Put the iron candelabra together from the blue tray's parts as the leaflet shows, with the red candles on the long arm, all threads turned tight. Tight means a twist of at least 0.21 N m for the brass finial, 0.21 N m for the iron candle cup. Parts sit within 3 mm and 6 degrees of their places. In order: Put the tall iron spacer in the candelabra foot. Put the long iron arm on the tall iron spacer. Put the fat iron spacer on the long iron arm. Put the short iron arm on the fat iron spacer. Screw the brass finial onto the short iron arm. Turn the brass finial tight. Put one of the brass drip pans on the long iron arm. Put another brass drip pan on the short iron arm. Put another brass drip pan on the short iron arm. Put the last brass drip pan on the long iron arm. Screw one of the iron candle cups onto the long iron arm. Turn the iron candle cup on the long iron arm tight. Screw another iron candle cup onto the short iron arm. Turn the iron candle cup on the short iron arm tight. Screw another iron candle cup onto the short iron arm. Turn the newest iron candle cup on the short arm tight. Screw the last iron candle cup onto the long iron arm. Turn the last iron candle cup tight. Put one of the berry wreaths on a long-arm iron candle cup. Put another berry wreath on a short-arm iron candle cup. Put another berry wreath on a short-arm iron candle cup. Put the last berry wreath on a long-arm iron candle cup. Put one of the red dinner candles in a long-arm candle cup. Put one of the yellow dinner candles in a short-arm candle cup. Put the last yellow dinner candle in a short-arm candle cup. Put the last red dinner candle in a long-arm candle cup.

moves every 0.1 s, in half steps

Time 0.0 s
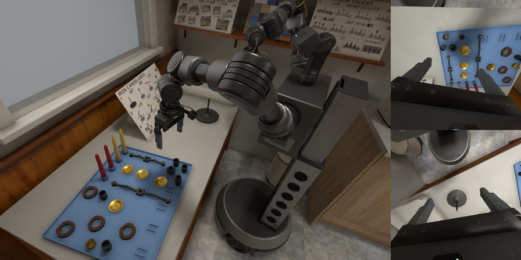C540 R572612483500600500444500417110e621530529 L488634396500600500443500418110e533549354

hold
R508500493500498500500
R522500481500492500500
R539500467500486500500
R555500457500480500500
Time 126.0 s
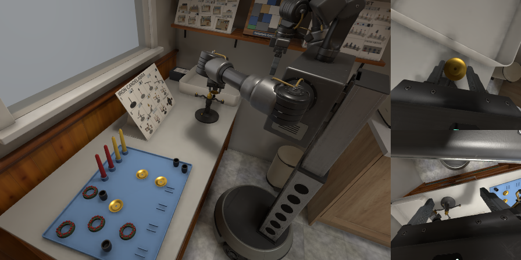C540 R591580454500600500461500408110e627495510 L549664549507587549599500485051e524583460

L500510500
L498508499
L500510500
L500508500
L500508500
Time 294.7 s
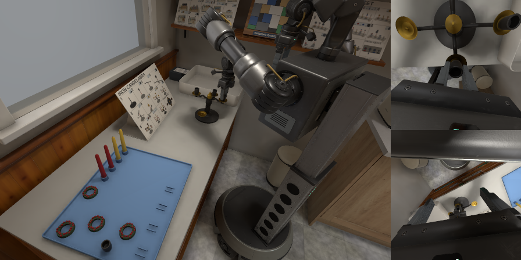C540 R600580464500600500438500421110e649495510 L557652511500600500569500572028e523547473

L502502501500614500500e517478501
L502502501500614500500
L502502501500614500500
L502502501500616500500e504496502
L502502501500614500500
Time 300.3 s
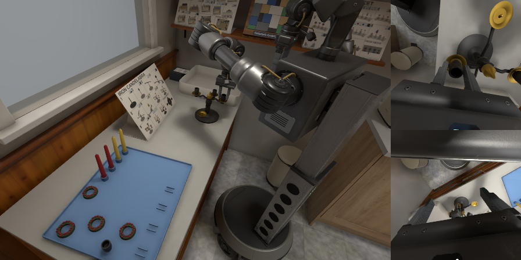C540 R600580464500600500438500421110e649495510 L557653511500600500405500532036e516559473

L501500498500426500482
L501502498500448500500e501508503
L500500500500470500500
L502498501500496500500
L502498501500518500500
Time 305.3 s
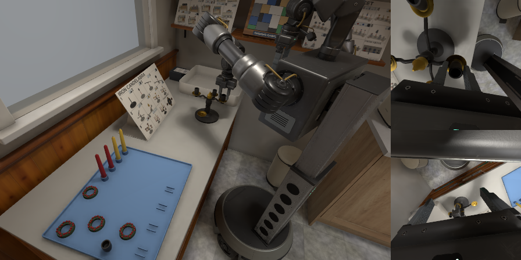C540 R600580464500600500438500421110e649495510 L557653511500600500591500457036e520551473

L501500498499388502500
L500500500499388502500e493516501
L500500500500388500500
L500500500500388500500
L501500498500388500500
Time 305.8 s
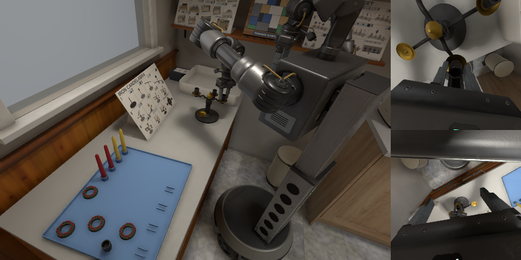C540 R600580464500600500438500421110e649495510 L557653511500600500583500556036e517557473

L500500500500388500500e494516499
L500500500500388500500
L502500501500388500500e498502499
L500500500500386500500e504496502
L500498500498388499500
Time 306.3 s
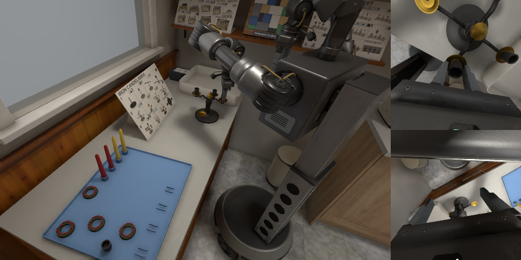C540 R600580464500600500438500421110e649495510 L557653511500600500495500600036e516559473

L500500500498388499500e498500499
L500500500500388500500e505496502
L500500500499388502500
L501500498500388500500e500500500
L500500500500392500500e503490499
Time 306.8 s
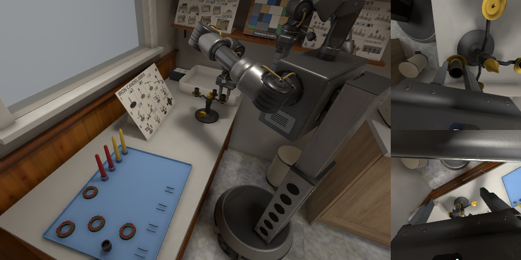C540 R600580464500600500438500421110e649495510 L557653511500600500413500549036e516560473

L500498500500406500500
L500500500500426500482
L500500500500450500500
L500500500500470500500
L500500500500494500500
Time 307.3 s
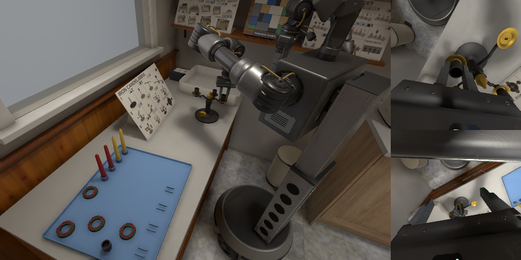C540 R600580464500600500438500421110e649495510 L557653511500600500400500500028e515561473

L501500498500516500500
L501500498500540500500
L501500498500562500500e506486501
L501500498500584500500
L501500498500598500500
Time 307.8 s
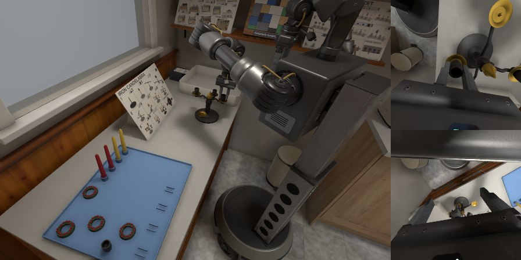C540 R600580464500600500438500421110e649495510 L557653511500600500413500550028e516558473

L501500498500604500500e509478500
L501500498500606500500
L500500500500604500500
L500500500500606500500
L500500500500606500500e514478502
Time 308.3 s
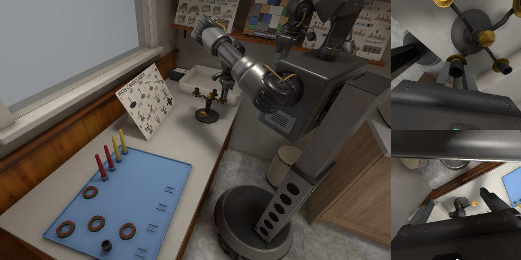C540 R600580464500600500438500421110e649495510 L557653511500600500492500600028e518554473

L500500500500604500500
L500500500500604500500
L500500500500606500500
L500500500500604500500e516478503
L499500502500606500500
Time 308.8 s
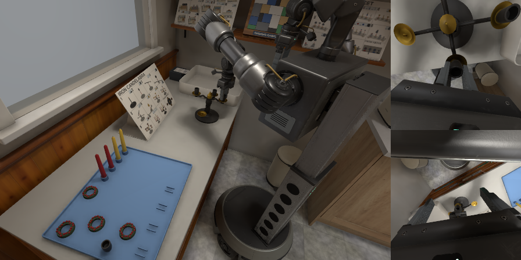C540 R600580464500600500438500421110e649495510 L557653511500600500576500565028e522549473

L499500502500606500500
L501500503502606501500e517480501
L501500503502604501500
L501502503500604500500
L501502503500604500500
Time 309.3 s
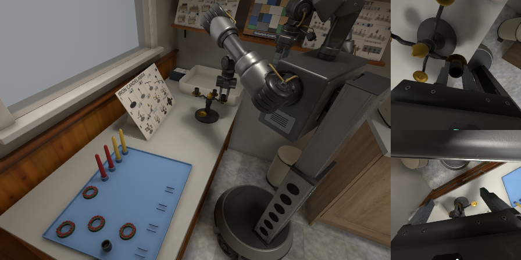C540 R600580464500600500438500421110e649495510 L557653511500600499597500475028e526544474

L501502503501602498500e502498501
L502502501501594498500
L502500501500580500500
L502500501500568500500e497506501
L502500501500558500500
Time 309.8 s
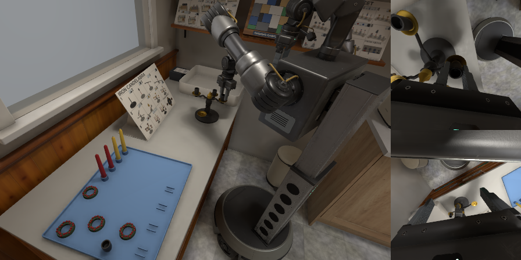C540 R600580464500600500438500421110e649495510 L557653511500600499555500417028e527543474

L500500500501544498500
L500500500501532498500
L498500499500518500500
hold
hold
hold
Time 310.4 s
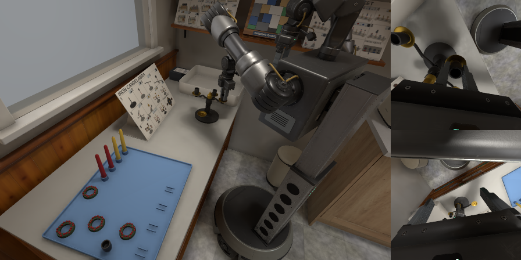C540 R600580464500600500438500421110e649495510 L557653511500600500538500408028e527543474

hold
hold
L498502499
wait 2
L498502499500522500500
L498502499500540500500
L500502500500536500500e500502500
L500502500500522500500
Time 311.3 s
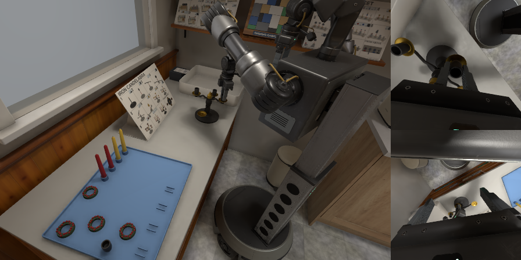C540 R600580464500600500438500421110e649495510 L557653511500600500519500402028e527542474

hold
hold
hold
L502502501500502500515
hold
hold
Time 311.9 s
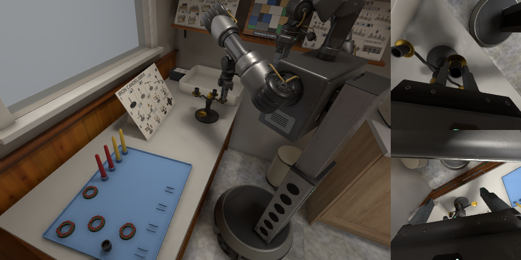C540 R600580464500600500438500421110e649495510 L557653511500600500517500401038e527543474

hold
L500498500
hold
L500490500
L500476500
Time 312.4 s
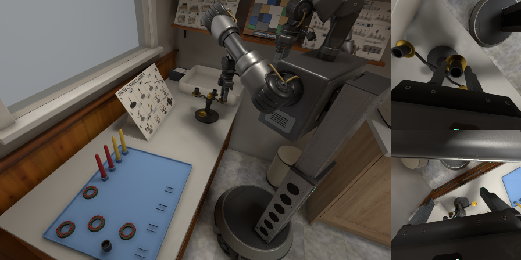C540 R600580464500600500438500421110e649495510 L557652511500600500516500401043e527542474

L500456500
L501438498
L501432498
L500440500
L500458500
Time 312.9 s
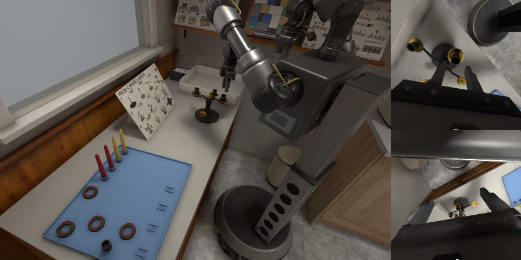C540 R600580464500600500438500421110e649495510 L557637511500600500516500401043e527532468

L500482500
hold
hold
B500500504
B500500516
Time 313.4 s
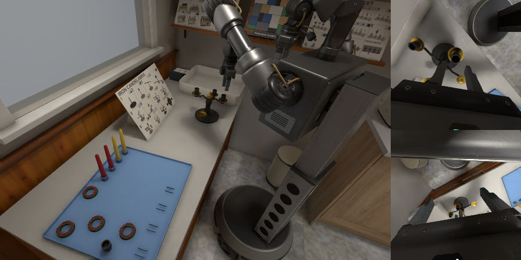C540 R600580464500600500439500421110e648495510 L556636510500600500517500401043e527531467

L500500500 B500500534
L496500498 B500500549
R495500496 L495500496 B500500560
B500500567
B500500566
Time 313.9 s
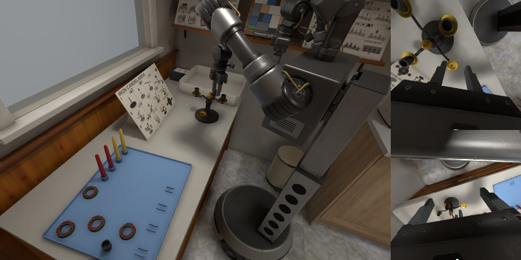C540 R592580456500600500456500410110e632495511 L540636492500600500537500407043e521531446

B500500560
B500500550
B500500535
B500500517
L501500503
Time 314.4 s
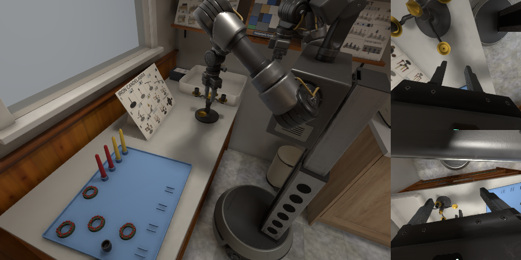C540 R588580449500600500469500405110e619495509 L531636479500600500549500413043e519531428

L503500503
R503500503 L503500503
hold
hold
L492502494500496500500
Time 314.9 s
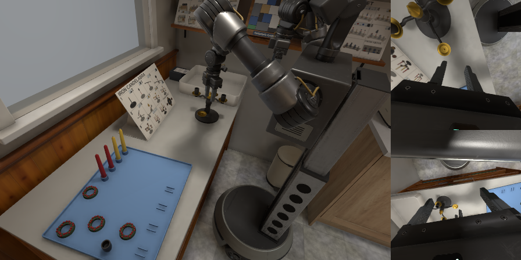C540 R589580450500600500469500405110e619495509 L532636480500600500549500413043e519531428

L482504487500492500500
L467506476500484500500
L454510466500478500500
L439512455500472500500
L430516446500468500500e454522442
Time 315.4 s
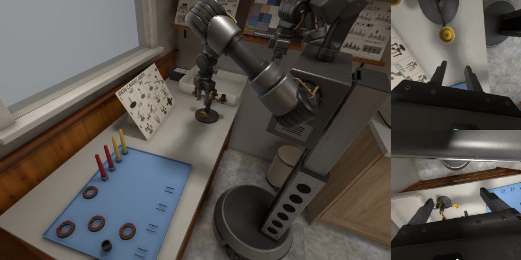C540 R589580450500600500468500405110e619495509 L520638471500600500564500423043e513533421

L426518440500464500500e448532435
L426518440500462500500e450534431
L425516438500462500500e451540428
L428518437500462500500e460536429
L427518434499462502500e463540426
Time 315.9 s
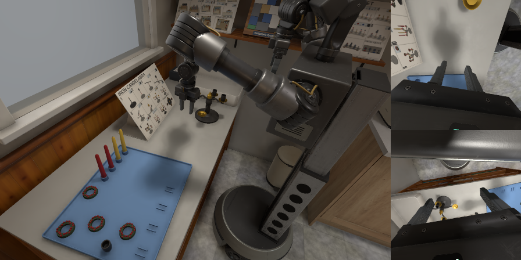C540 R589580450500600500469500405110e619495509 L501643455501600500587500450043e500542402

L429518433499462502500e468540426
L431518429500462500500
L433518430500462500500
L435518429499462502500e483536431
L439518426499462502500e486538430
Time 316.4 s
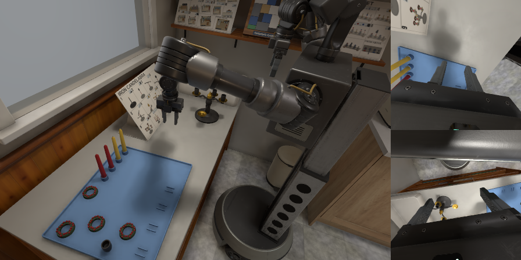C540 R589580450500600500469500405110e619495509 L483648437500600500599500483043e494551383

L441520423500462500500
L440520420500462500500
L443518422500464500500
L447518419499462502500
L450518416499462502500
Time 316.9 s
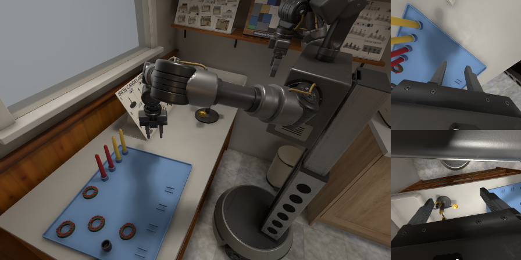C540 R589580450500600500469500405110e619495509 L468653415500600500598500517043e493558366

L451518414500462500500
L455518416500462500500
L455520414498462499500e507530450
L461520412497464501500
L462518410499462502500
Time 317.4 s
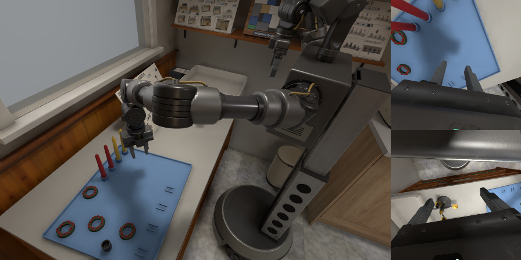C540 R588580450500600500469500405110e619495509 L456658393500600500587500550043e494565353

L466518410499462502500
L469518409500462500500
L472518406500462500500
L474518407500464500500
L477518406499464502500
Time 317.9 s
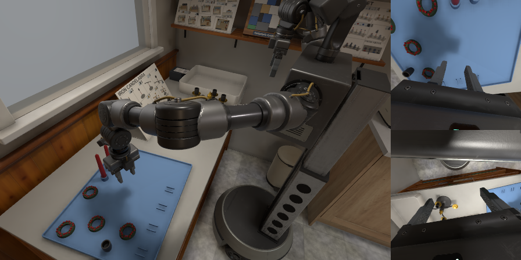C540 R589580450500600500469500405110e619495509 L448663368500600501565499576043e497571342

L479518405499462502500
L484518405500462500500
L486516406500462500500
L488516405497462501500
L489518403497462501500
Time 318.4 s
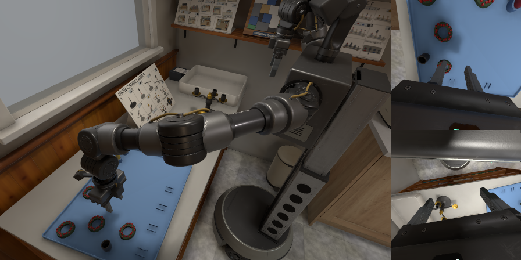C540 R589580450500600500469500405110e619495509 L444668342500600500534500594043e500576335

L491520404500462500500
L492522406500464500500
L493524418499468502500
L495526434497472501500e492542518
L497528459497480501500
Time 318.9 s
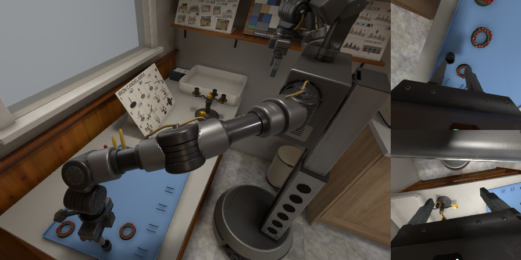C540 R589580450500600500469500405110e619495509 L442674321500600500505500600043e500584336

L498526479500488500500
L500518491
L499510497
hold
hold
hold
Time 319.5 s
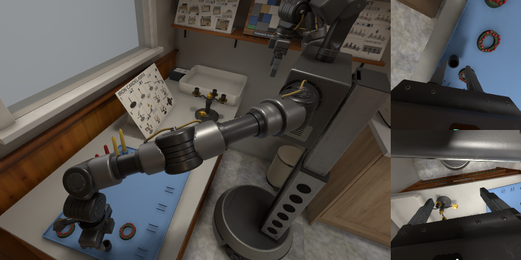C540 R589580450500600500469500405110e619495509 L441678320500600500502500600043e499589339

hold
hold
hold
L502500501
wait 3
L501506498
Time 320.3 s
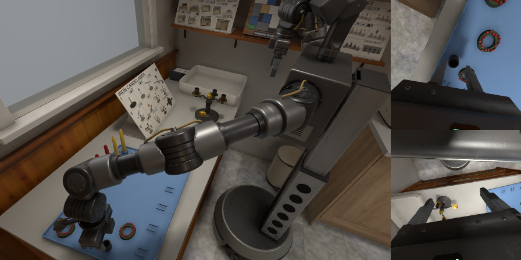C540 R589580450500600500469500405110e619495509 L442678320500600500502500600043e499589339

L501514494
L501524492
L501530494
L499532497
L500528500
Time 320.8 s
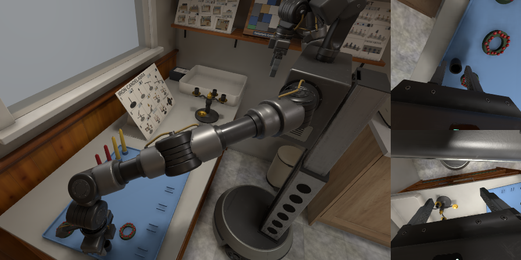C540 R589580450500600500469500405110e619495509 L442685318500600500502500600043e498594342

L502520501
L500512500
L500508500
hold
hold
L500500500500500500475
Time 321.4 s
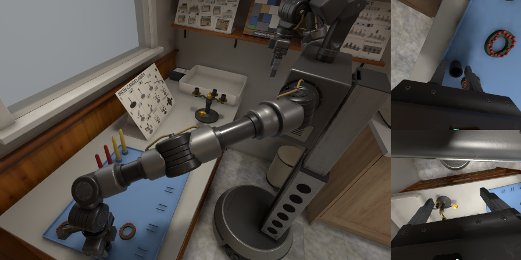C540 R589580450500600500469500405110e619495509 L442688318500600500502500600043e498597343

hold
hold
hold
hold
hold
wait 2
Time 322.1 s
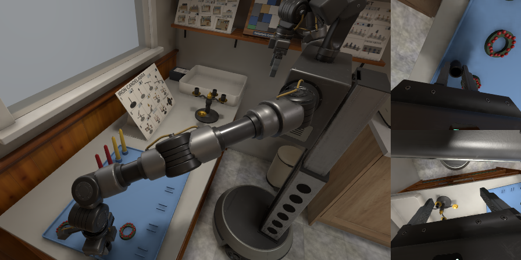C540 R589580450500600500469500405110e619495509 L442688318500600500502500600028e498598343

L500484500
L499468502
L504458506
L509456513
L519462535
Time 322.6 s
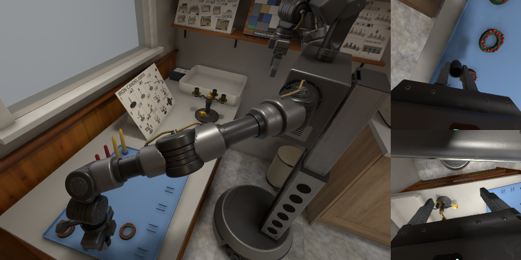C540 R588580450500600500469500405110e619495509 L443679320500600500502500600028e499590338

L530470560
L540474582
L546476593
L548482598
L550486604
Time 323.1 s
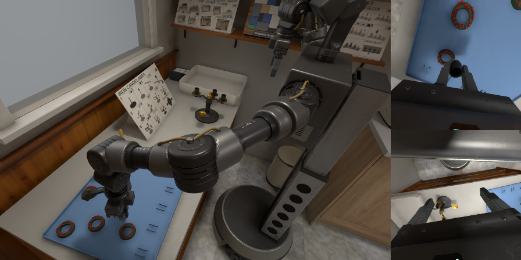C540 R589580450500600500468500405110e619495509 L454674342499600500502500600028e507583324

L552488604
L551488602
L550488599e486490516
L551488602
L551488602
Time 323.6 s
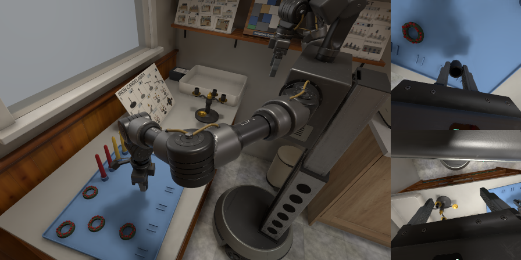C540 R589580450500600500469500405110e619495509 L467670369499600500502500600028e505581326

L551488602
Re501500498 L549488601e471484550
Re501500498 L550488599e466470561
L550486599e468470567
L551486600e468480576
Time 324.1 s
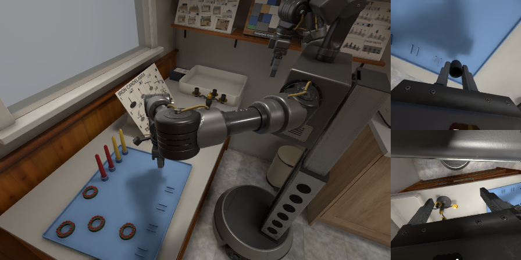C540 R589580450500600500469500405110e619495509 L479667395500600500502500600028e498576340

L551486602e469484583
L549486601e472474591
L548488598e477476595
L550486599e481482597
L550486599
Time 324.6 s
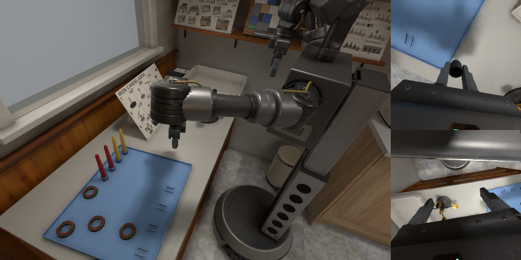C540 R589580450500600500469500405110e619495509 L493664422500600500502500600028e491571364

L550486599
L550486599e500474612
L549486601e506468613
L547486600e512476609
L550486599e516492601
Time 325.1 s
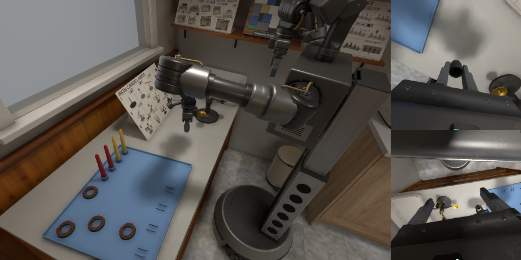C540 R589580450500600500468500405110e619495509 L505660448500600500502500600028e491566392

L550484599e522494602
L548486598e527496600
L547486600e533496598
L550488599e541498600
L549490597e544494592
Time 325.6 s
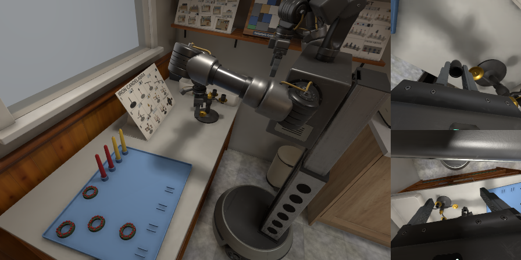C540 R589580450500600500469500405110e619495509 L518657474500600500502500600028e499565419

L547494591e552484589
L538500576e550486575
L528508559
L517516536
L508520517
